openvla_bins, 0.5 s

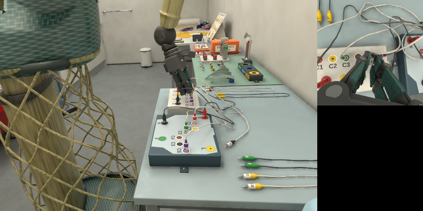R 114 -67 881, 39 90 22, -43 39 -81, 11. Base. Camera 424, -7 -90 -43

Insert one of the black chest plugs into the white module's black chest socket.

129 136 132 128 128 128 0 128 128 128
